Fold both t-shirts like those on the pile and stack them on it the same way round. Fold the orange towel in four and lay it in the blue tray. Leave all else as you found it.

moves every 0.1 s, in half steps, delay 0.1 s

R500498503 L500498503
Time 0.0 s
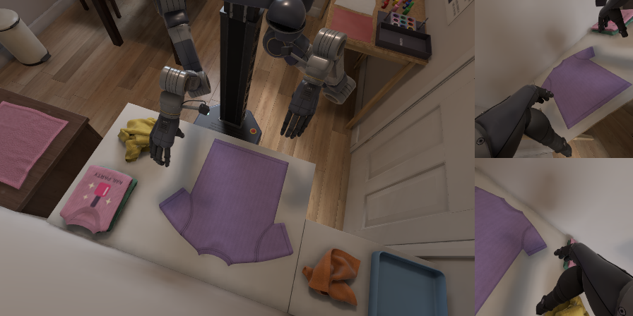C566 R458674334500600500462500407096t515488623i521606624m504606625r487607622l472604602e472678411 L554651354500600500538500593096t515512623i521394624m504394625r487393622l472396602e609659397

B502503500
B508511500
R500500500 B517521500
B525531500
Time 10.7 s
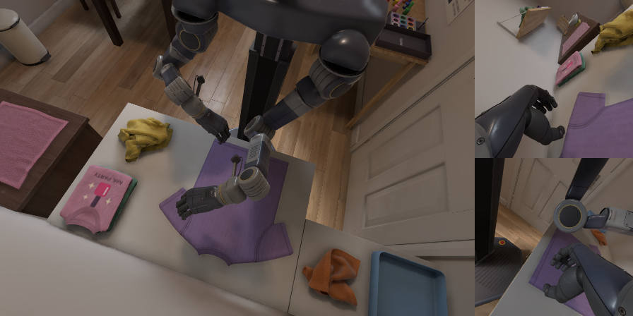C566 R494690361500600500595500469040t515519624i521574626m504575626r488575622l472577609e439676425 L474679286475595481597525495040t515481624i521426625m504425625r488425622l473423609e531674354

R509508498 L430524512511522479500
R509506498 L433526513511522479500
R509506498 L434530514511520479500
R509508498 L436536515509520481500
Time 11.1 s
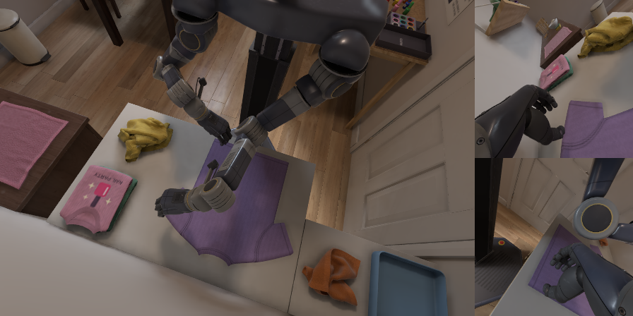C566 R495691360500600500595500469040t515519624i521574626m504575626r488575622l472577609e439676425 L459686289489599493598509480040t515481624i521426625m504425625r488425622l473423609e523664347

R509508498 L437540520511522482500
R507506499 L448534517509518483500
R506502500 L474518510
L496504504501502499500
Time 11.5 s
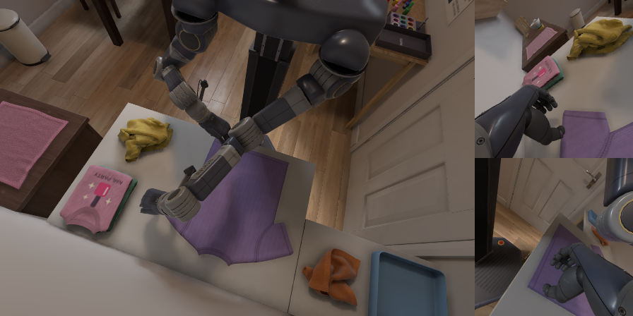C566 R496693359500600500595500469040t515519624i521574626m504575626r488575622l472577609e440676425 L449693292501600500595499469040t515481624i521426625m504425625r488425622l473423609e518655340

hold
hold
hold
hold
R503500500
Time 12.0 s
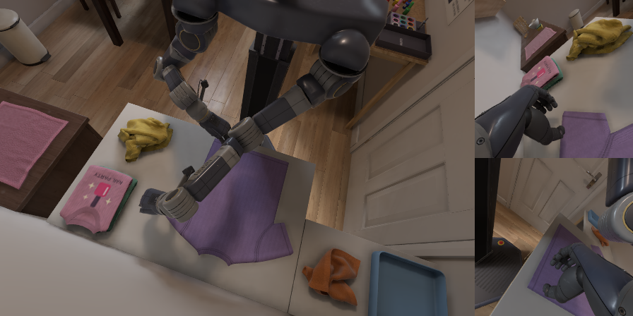C566 R496693359500600500595500469040t515519624i521574626m504575626r488575622l472577609e440676425 L449693292501600500595499469040t515481624i521426625m504425625r488425622l473423609e518655339

L504498502
hold
L503498500
hold
Rt500501500i500499500m500498500r500498500l500499500 L503500500t500499500i500501500m500502500r500501500l500501500
R499514501 L503512503t500495500i500502500m500501500
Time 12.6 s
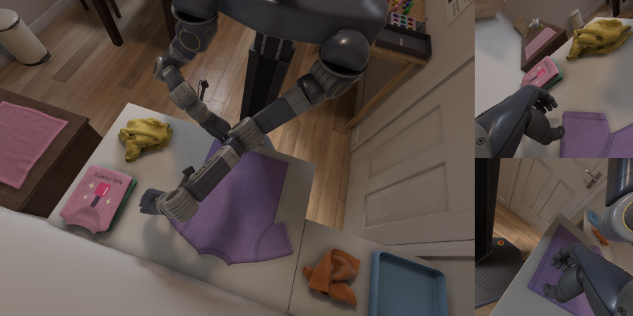C566 R496693359500600500595500469040t515519624i521574626m504574626r488575622l472577609e440676425 L449693292500600500595500469040t515481624i521426625m504426625r488425622l473424609e519655339

R494530503t500502500i500498500m500498500r500498500l500498500 L504528504500500503500t500498500m500502500r500502500
R490538504500500497500t500504499i500497499r500498500l500498500e482478530 L505538506t500496499i500502500r500502500l500502500
R491540502t500502500i500497500m500498500l500498500e470468527 L505540506501500501500t500499500l500501500
R491540502499500499500t500503500r500498500l500498500e465464518 L504538504501500501500t500497500r500502500l500503500
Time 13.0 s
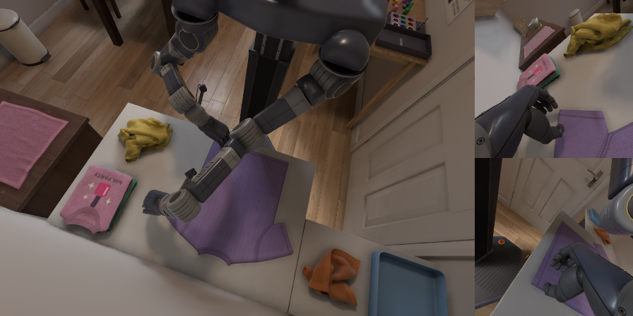C566 R494700359501600500595499469034t515523624i521571625m504572625r488572622l472574609e435671430 L450700293499600500595501469033t515476624i521429625m504427625r488427622l473425609e520658340

R491538502499500499500t500500501e464464514 L504538504500500503500t500492498i500504499m500502499l500502500
R494526503e476478506 L504526504t500499500i500501500m500501500
Lt500503500m500502500
L504500502
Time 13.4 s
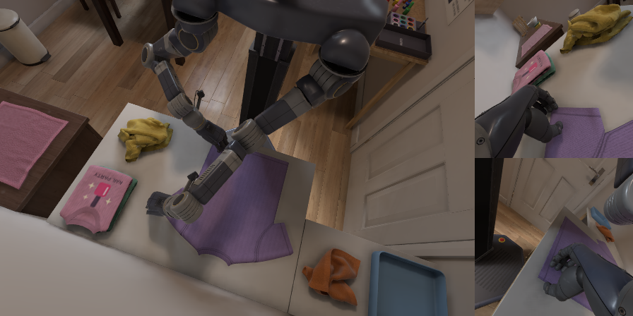C566 R493706360502600500595498469033t515523625i521570626m504571625r488571622l472573609e430666432 L450706293498600500595502469029t515474624i521430625m504429625r488429622l472427609e521660341

hold
hold
hold
R501502501e493494498 L501502501
R503506500e487490495 L501504501
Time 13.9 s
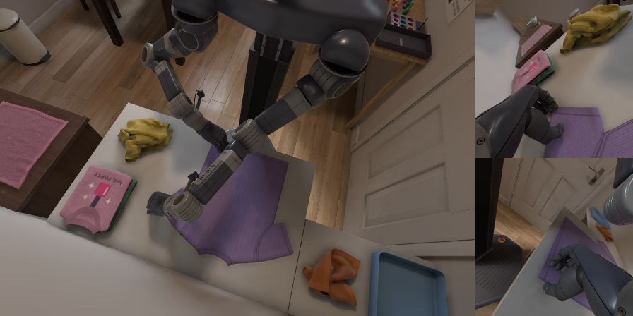C566 R493706360502600499595498469033t515523625i521570626m504571625r488571622l472573609e430666432 L450706293498600500595502469032t515477624i521430625m504430625r488429622l472427609e522660341

Re490492495
L503500500
R501500501
hold
hold
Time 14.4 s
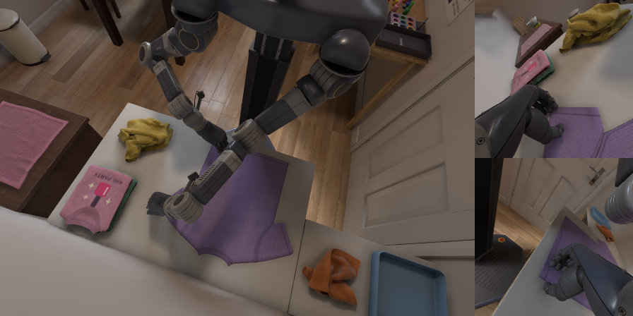C566 R493707360502600499595498469033t515523625i521570626m504571625r488571622l472573609e429665431 L450707293498600500595502469032t515477624i521430625m504430625r488429622l472427609e522660341

R501502501 L501502501
R501504501
L503502500
Rt500501500 Lr500503500l500503500
Rt500501499i500500499 Lt500496500i500502500m500501500r500506500l500506500
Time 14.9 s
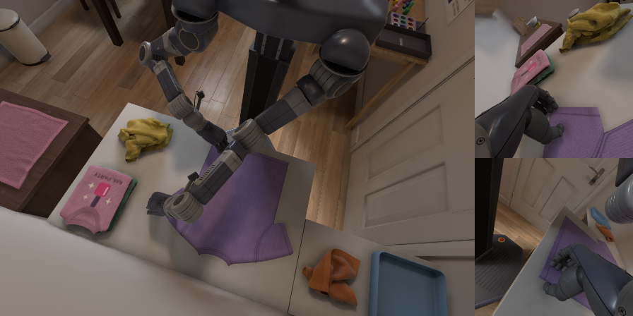C566 R493707360502600499595498469033t515523625i521570626m504571625r488571622l472573609e429664431 L450707293498600500595502469032t515477624i521430625m504430625r488429622l472427609e522660341

Lt500493499i500504499
Rt500502500r500497500l500497500 Lt500491498i500505499m500502499
R503502500t500506499i500497500m500498500r500494500l500494500 L504502502t501486497i500507499m500504499r500502500l500502500
R506502500t501513497i500494499m500497499 L507500502t501486496i500508498m500505499
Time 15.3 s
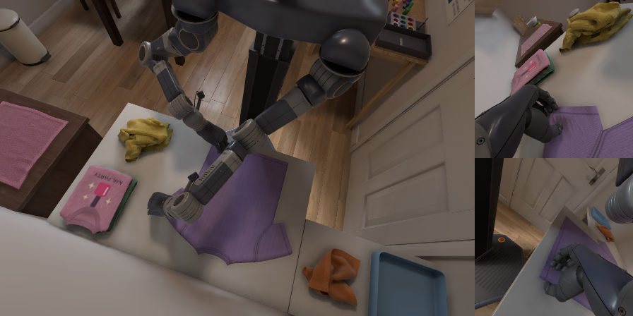C566 R493707360502600499595498469032t515524624i521570625m504570625r488569622l472571609e429665431 L450707293498600500595502469022t516470623i521434624m504432624r488435621l472433609e522660341

R507502499t502522494i500489498m500494498 L508500500t501484495i500509498m500506499r500502500l500502500
R507502499t502520493i500489497m500494498r500498500l500498500 L507500499i500508498m500506499r500503500l500503500
R506500500t502523490i500486496m500492498r500498500l500498500 Lt501494498r500504500l500503500
R506500500i499489497m500493499r500497500l500497500 L506498500t501495499i500505499m500503500r500504500l500504500
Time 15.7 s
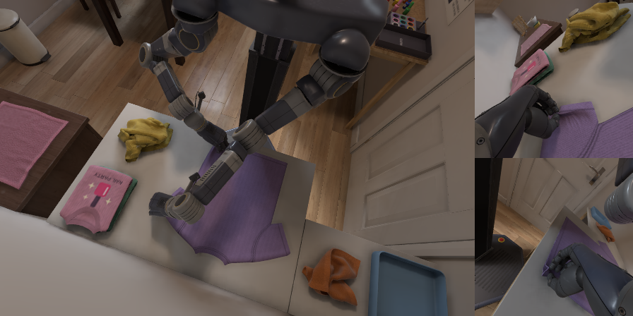C566 R494708359502600500595498469001t517546618i521559623m504564623r488564622l472567609e429665431 L451708293498600500595502469000t516456619i521442623m504439623r488438622l472436610e522660341

R507498499t501512495i499489497r500497500l501496500 L507498499m500502500
R507500499t501510496i499487496m500496500r500496500l501496500 L507498499t501492498i499507499m500503500r500503500l500503500
R507500499t502509497r500496500l500496500 L507498499i499508498m500503500l500503500
R507500499t501508497m500497499r500496500l500496500 L507500499t501489496i499510497m500504500r500503500
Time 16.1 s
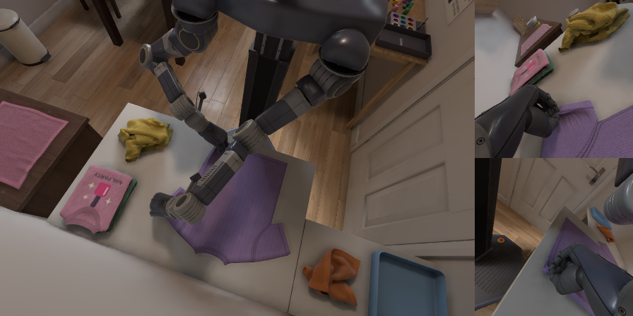C566 R494707359502600499595498469000t516550617i520560624m504558623r488560622l473562609e429666430 L452707292498600500595502469000t517455620i521442624m504442623r488442622l472440610e523661341

R506500500t501508497i500487496m500497499r500497500l500497500 L507500499i500511496m500504499r500503500l500503500
R506500500t502510496i500485495m500496499r500497500l500497500 L507500499t501486494i500513496m500505499
R507500499t502512494i500485494m500495499 L507500502t501485493m500505498r500502500l501502500
R507502499t501512494i499485494r500498500l500498500 L507500502r500502500l501502500
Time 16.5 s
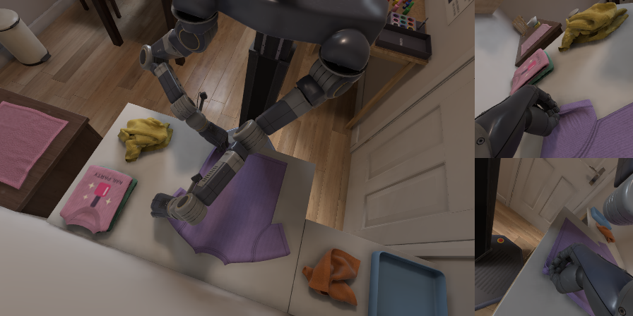C566 R495707359502600499595498469000t517550618i521559625m504556623r488556622l472558609e429666429 L453707292498600500595502469000t516455621i522443625m504444624r488445622l472443610e523661341

R506502500t501510495r500498500 Lt501487495m500504499r500502500l500502500
Rt501509496i499486495l500499500 Lt501489496i498511496
Rt501507498i499487496m500498500l500499500 L503500500t501491496r500501500l500501500
Rt501510496i499486495m500497499 Lt501488495i499513496m500505498r500502500l500502500
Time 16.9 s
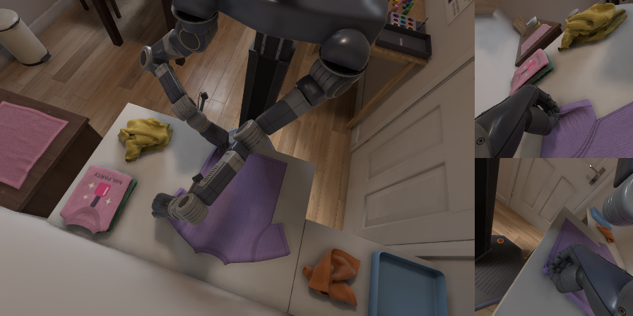C566 R496707359502600499595498469000t517550619i521558625m504555624r488554622l472556609e429667429 L453707292498600501595502469000t516455621i521443625m504445624r488448622l472446610e523661341

Rt502518490i499481492m500494498r500499500l500499500 Lt503478488i499518492m500508496
Rt503520489i499480491r500498500l500498500 Lt503476487i498519492
Rm501494497 Lt503475486i498519491m501508496
Ri499479491m501494497
Rt503520488m501493497 Li500520491
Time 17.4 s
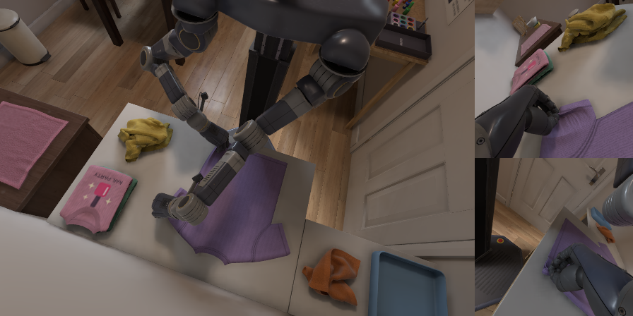C566 R496707359502600499595498469000t516551619i520559626m504554624r488552622l472554609e429667429 L453707292498600500595502469000t517454621i522443625m504446624r488449622l472447610e523661341

R501502501r500499500l500499500 Li496519492m501507497
Rt502511493i495492497m500495498r500498500 Lt501477487r500501500l500501500
Rt502509495i496495498l500499500 Li492516493m500505498
Rt499483510i497505504m500500503r500496500l500496500 Lt504484491i496518492r500501500
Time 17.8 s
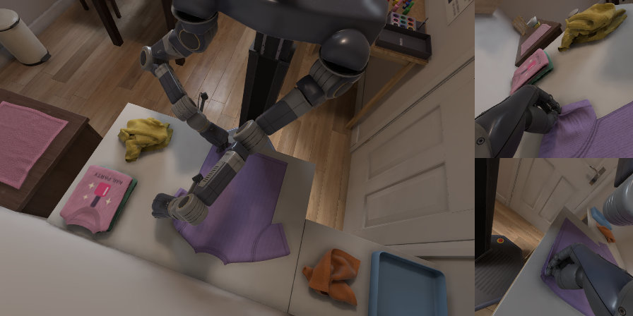C566 R496707359502600500595498469000t516561614i523546622m504551622r488551622l472553609e429667429 L453707292498600501595502469000t515445617i523446625m504449623r488450622l472448610e523661341

Lr500501500l500501500
Rt500485509i498500502m500498502 Lm501506497
Rt501488507i499497500m500496501l501499500 Lt505485491m501507497r500501500l501501500
Rt501489506i499496499 Li497515493
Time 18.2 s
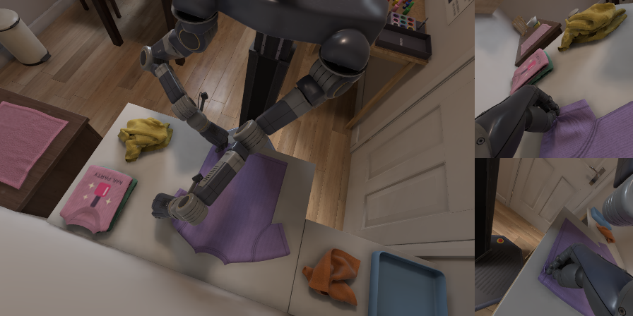C566 R496707359502600499595498469000t514558619i522552626m503549626r488547622l472549609e429667429 L453707292498600500595502469000t514444617i523450624m503449623r488451622l472449610e523661341

R503500500t502498500i498490496m501496498 L504494499
R504494499500500503500t504514493i496480492m502491495 L513476496500500503500r500501500l500501500
R507486499501500504500t506525485i495475488m502488493 L520458495503500506500i500516492
R511480498503500506500 L526450496503500506500e496498504
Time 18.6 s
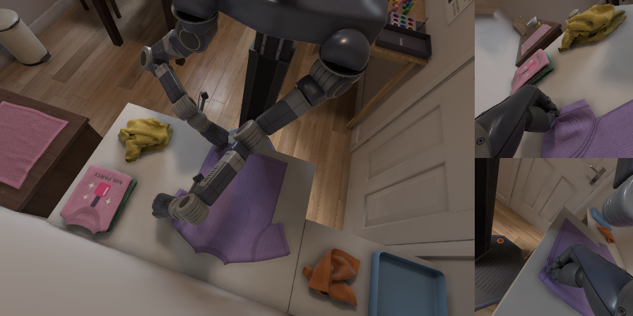C566 R496706358501600500595499469000t515558620i524551626m505548626r488547622l473549609e430667427 L455704291497600501595503469000t512443617i519449624m503448624r488452622l473450610e523662342

R511482498 L526456493501500504500
R506490500500502503500t505522486 L516476496
Rm502489494
R501500501t501483505i498501500m501503500r500504500l500504500
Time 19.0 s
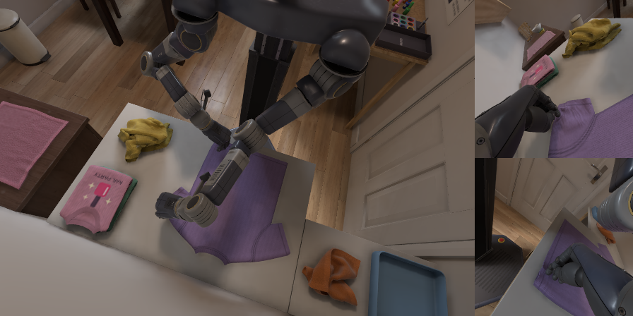C566 R498703358499600500595502468000t513560619i523549625m503547626r488547622l473549609e430669424 L458697290494600502595506469000t513443617i520450624m503449624r488452622l473450610e523662342

Rt502483505 Lt505488493i500514494m502507497r500497500l500497500
Rm501503500 L503498500t504495497i501510497m502505498
Rt501497501i499493497m500499499 Lt503502500i502505499m501503499
Rt501500499i499492497 Lt501510503i502501501m501501500
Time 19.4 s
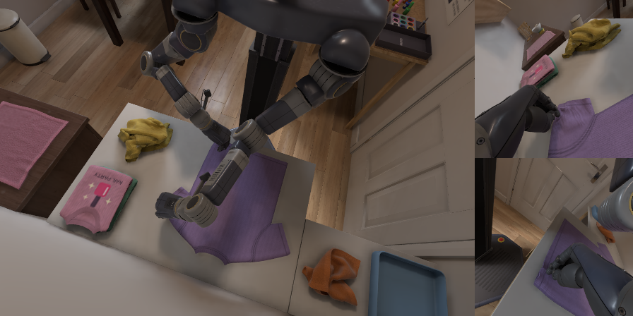C566 R497703358499600500595501468000t514557619i522550625m504548625r488551622l473553609e430669424 L458697290494600502595506469000t514444617i522450625m504449624r488449622l473448610e523662342

Rt500495501i500496499 Lt499513504i500498501m500499501
Rt499489504i500500501m500502501 Li500498500m500498501
Rt499488505i500501500 Lt498511503i500499500
Rt498487506i500501500
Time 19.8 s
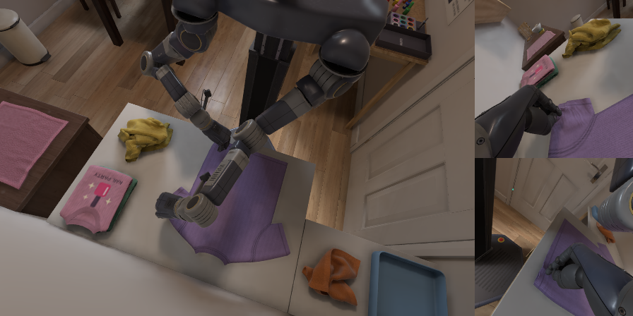C566 R498703358499600500595501468000t514556619i524550626m503547624r488551622l473553609e430669424 L458697290494600502595506469000t514449617i523449626m504451624r488449622l472447610e523662342

Rt498487506i500501499m500503502 Lt498510502i501497500
Ri500501499 Li501496501
Rt497486506i501502499m499504502 Lt497509502
Rt497486505 Li501495501
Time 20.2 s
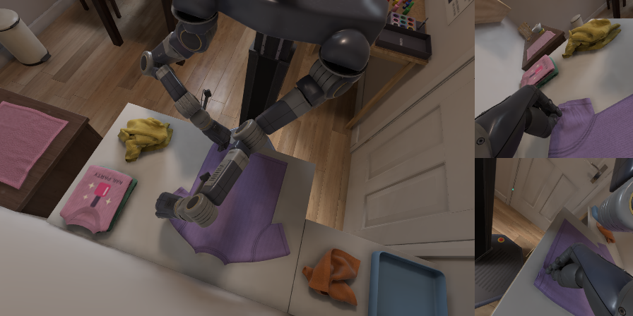C566 R498703358499600500595501468000t514555621i524551626m503547625r488551622l473553609e430669424 L458697290494600502595506469000t514451617i524450626m504452623r488449622l472447610e523662342

Lt496517504m499497503
Lt496516503i502495501
Rt496485504i501502501 Lt496516503
Rt496487503i501501500 Lt499507501i501496501
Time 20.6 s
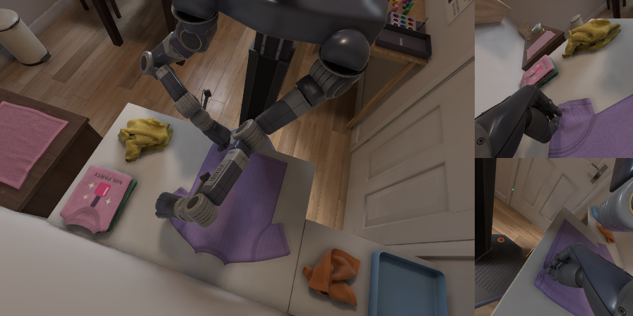C566 R497703358499600500595501468000t514555621i525551624m503547625r488551622l473553609e430669424 L458697290494600502595506469002t511466619i524450626m503449626r488449622l472447610e523662342

Lt501504502i500497501m501500500
Rt496488503m499503501 Lt502502502i499497501
Rt496489503i501502501 Lt502501501i499501500m501502499
Rt496490503 Lt503486497i498510497m500505497
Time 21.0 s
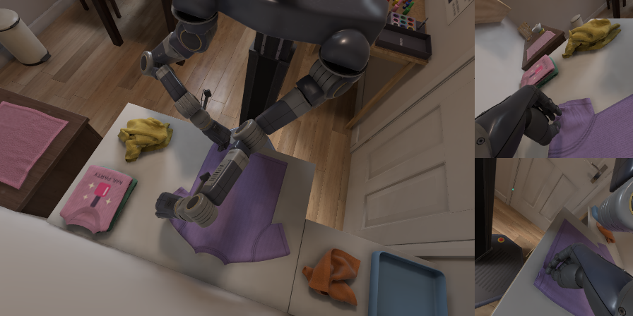C566 R498703358499600500595501468000t514554620i525550624m503547625r488551622l473553609e430669424 L458697290494600502595506469006t512470621i523448626m504449626r488449622l472447610e523662342

R501498501500504500500i502500500 Lt503482495i498511496m500505497
R500494500500516500500t495486504i502504501m499505502r500502500l500502500 L500498500500504500500t502489499i499503499m500500499r500498500l500498500
R499492499500528500500t495482504i502507502m499508502r500504500l500505500 L497498500500506500500t501502502i500492502m500492501r500494500l500495500
R497492497499532499500t495477504i501513502m500510502r500509500l500509500e497488524 L496498498500506500500t500506503i500488502m500490501r500492500
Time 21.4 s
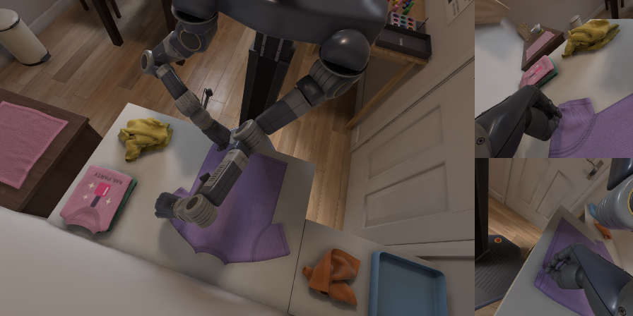C566 R497702358499600501591501458000t514548621i527553625m502549625r488553622l473555609e431669427 L458697290495600502594506467000t514460621i522452625m504450624r488447622l472445610e522661341

R499494499499532499500t495484503i499506501m500508501r500504500l500505500e486480521 L496498498499506499500t500508502i501488501m500489501r500492500l500492500
R499494499500534500500t499488501i499508500m500510501r500508500l500507500e485480516 L497498497499506499500t500506502i500488501
R499494499499534501500t502496500i498502500m500507500r500505500l500504500e488480514 L499500499500506500500t501505501i499491500m500495500r500496500l500494500
R499496499497532500500t503493500i497507500m501509500r500509500l500508500e490482512 L499500499500506500500t501503501i499494499m500497500r500496500l500495500
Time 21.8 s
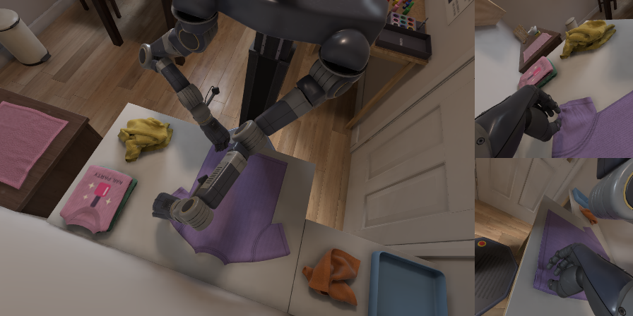C566 R496701357499600500577501436018t510529624i526563626m502562627r488562622l473564609e428664431 L457697290496600502592505462015t514468623i522439627m504439625r488438622l472437610e522659339

R499496499499532499500t502498500i498503500m501504499r500504500l500504500e492488512 L497498500499506501500t501504501i499495499m500495500r500495500l500495500
R497496500500532500500t502494500i498507500m501507499r500507500l500507500e498492510 L497498500500508500500
R497496500500532500500t502497500i498504500m500504500r500504500l500504500e501496510 L497500500500508500500t500504501i500496500m500495501r500496500l500496500
R499498499499532499500t501493500i498507500m500507500r500507500l500507500e502498509 L499500499499506499500m500497500
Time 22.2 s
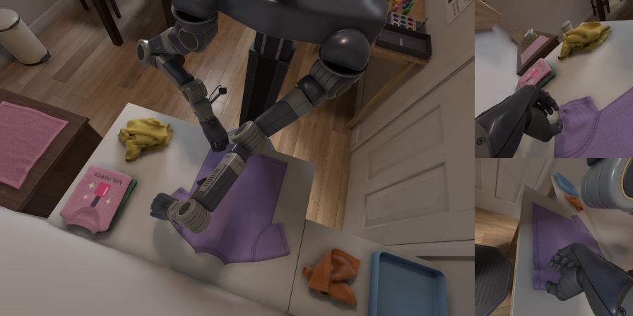C566 R495700357500600500559500420030t513524624i523569626m504569626r488570622l472571609e427662434 L456697289496600502590505457024t515473624i521434626m504433625r488433622l472432610e521656336

R497498497499534499500t501496500i499504500m500504500r500504500l500504500e504502504 L499500499499506499500t500504500i500496500m500496500r500496500l500495500
R496498498500534500500t501494500i500506499m500506499r500506500l500506500e497500494 L500500500500506500500
R497498500500532500500i500504500e473488468 L500502500500506500500t500504500i500496500m500496500r500496500l500496500
R497500500500532500500t501495500i499505500m501505500r500505500l500505500e449474435 L500500500500506500500t500504500r500497500
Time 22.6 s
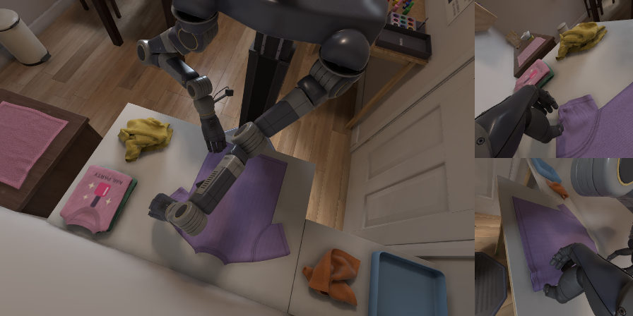C566 R494700356501600499538499407043t514518624i522576625m503576625r488576622l472578609e425661432 L455698289497600502588504453032t515477624i521429626m504429625r488429622l472426610e521654334

R496500498500532500500t501496500m501504500r500504500l500504500e447472415 L499500499500506500500t500505500i500496500m500496500r500496500l500496500
R496500496499532501500e463482415 L500502500499506499500r500497500
R497500497499534501500t500498500i500502500m500502500r500502500l500502500e479496424 L501502501499506499500t501504500i500496500m500496500r500496500l500496500
R496500498500534500500e496506439 L501502501500506500500i500497500r500497500l500497500
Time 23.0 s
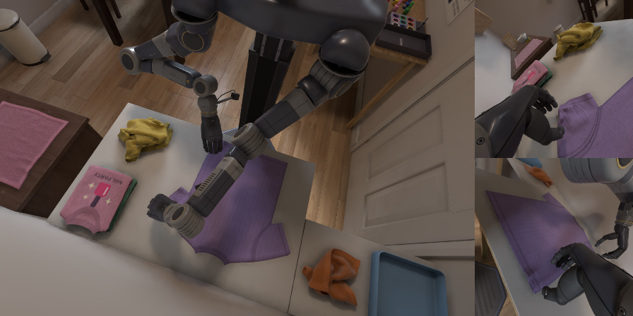C566 R493700355500600498514498401050t515514624i521579625m504580625r488580622l472582609e417657414 L454699288498600501586503449042t515482624i521425626m504425625r488424622l472422610e521653333

R496502498500534500500t500498500i500502500m500501500r500502500l500502500e505518455 L501502501500508500500t500504500i500496500m500496500r500496500l500496500
R496504498500534500500m500501500r500501500e516526470 L500502500500508500500t500504500i500497500r500497500
R496504498500532500500t500498500i500502500m500502500r500502500e525532480 L501504499499506499500t500505500i500496500m500496500r500496500l500496499
R497504500500532500500i500501500r500501500l500501500e529536487 L503502500499506499500i500496500m500497500r500496500
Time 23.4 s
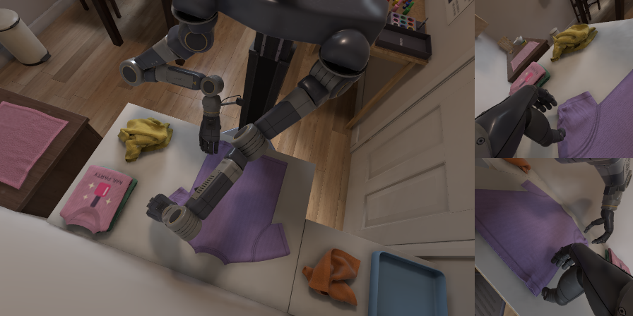C566 R491701355500600498489498401054t515512624i521581625m504581625r488582622l472584609e420662407 L454700288499600501583502444051t515486624i521420626m504420625r488420622l472418609e521650330

R497508500500532500500i500501500r500501500e533534489 L503508503500506500500
R500520500500532503500e528528477 L503526503r500499500l500499500
R501528501500528503500e521520473 L504538502
R503524500500516500500e508508479 L503530500
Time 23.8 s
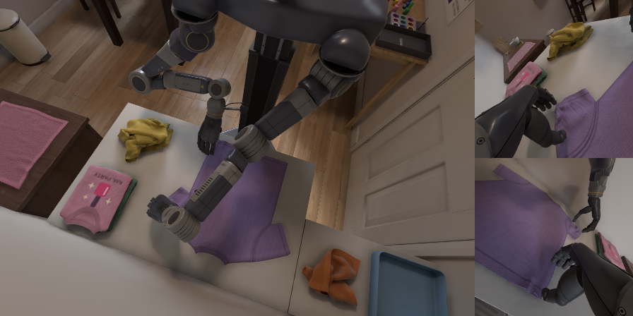C566 R491705354499600498466498406055t515512624i521582625m504582625r488583622l472585609e426668403 L454705288499600501582502442055t515488624i521418626m504418625r488417622l472416609e522650328

R503514500e499498487 L501516501
R501508501e495494491 L501508501
R501506501e496494493
R501504501 L503504503
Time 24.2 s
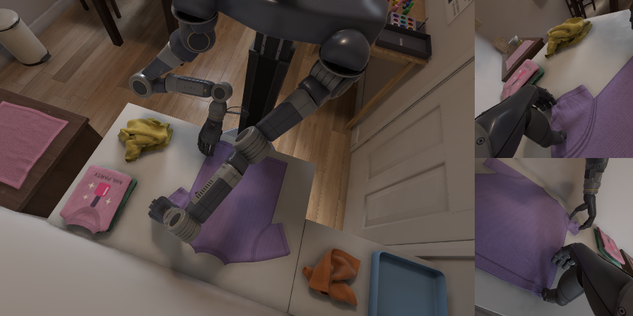C566 R491707354500600498464498407055t515512624i521582625m504582625r488583622l472585609e426667400 L454707288499600501582502442056t515489624i521418626m504418625r488417622l472416609e522650328

hold
Li499500500
Rt500499500
Rt500501500i500499500r500496500l500495500 L504502502t500498500r500504500l501504500
Rt500506500i500497500m500498500r500494500l500494500 L506502500t500494500i500503500m500502500r500506500l501506500
R500504500t501511500i500495500m500497500 L506504500t501489499i500505499
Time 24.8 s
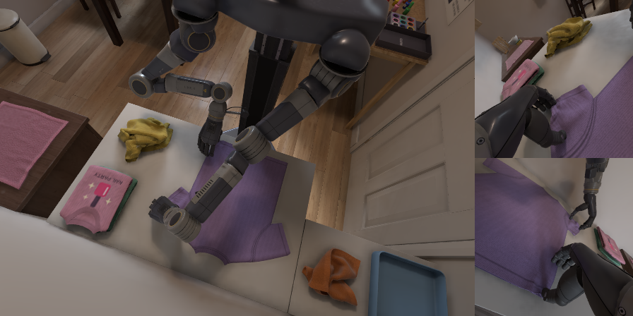C566 R491707354500600498464499407054t515512624i521581625m504582625r488579622l472580610e426667400 L454707288499600501582502442054t515488624i521418626m504419625r488421622l473419609e522650328

Rt501513499i500494499 L507504499t501487499i500506500m501504500r500503500
R499504499t501512499i500494500m500496500r500498500l500498500 Lt501489499i500506500m501504500r500503500l500503500
R500504497t501510499i500494500m500495500r500496500l501496500 L506502500t500491499i500506500m500505500r500504500l500504500
R500504497t500508499i500495500m500495499r500495500l501495500 L506502500t500493499i500506499m500505499r500505500l500505500
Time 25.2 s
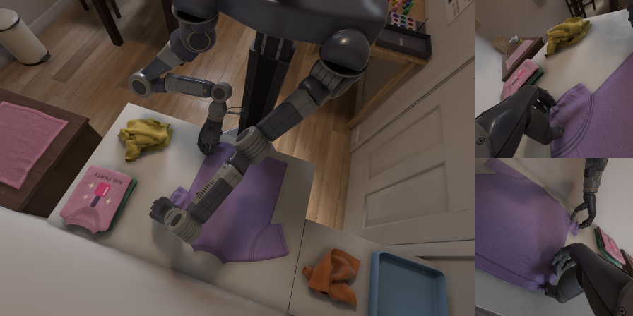C566 R490707354500600498464498407036t516525623i521574625m504577625r488575622l472577609e425667400 L455707288499600501582502442036t516475623i521425625m504424625r488425622l473424609e522650328

Ri500495499m500495499r500494500l500495500 L507502499i500505499m500505499r500505500l500505500
R500504500t500504499i500495499m500496499r500495500l500495500 L507502499t500495500i500505500m500504500r500505500l500505500
R500502500t500502500i500497500m500497500r500496500 L507502499t500497500m500503500
R500502500t500503500i500497500m500497500l500497500 Lt500496500i500504500m500503500r500503500l500503500
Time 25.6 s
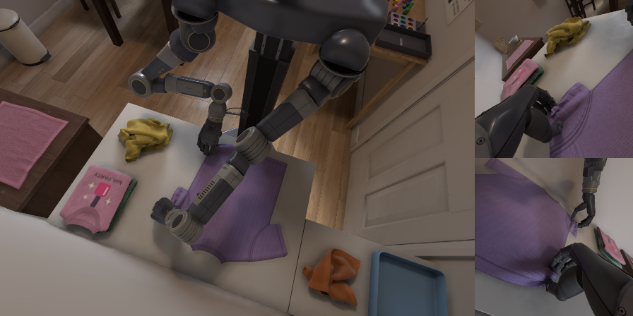C566 R490707353500600498464498407025t516530622i521569625m504571624r488569622l473571609e425667400 L455707287498600501582502442025t516470623i521430625m504429625r488431622l473430609e523650327

R501502499t500504500i500497500r500498500l500498500 L506502500m500503500r500504500l500503500
Rt500504499i500496499m500497500r500498500l500497500 L507502499t500496499i500504499m500504500l500504500
R501502499t500504499i500496499m500497500r500497500l500497500 L507502499t500498500r500503500
Ri500496500 L507502499t500496500i500504500m500503500r500502500l500503500
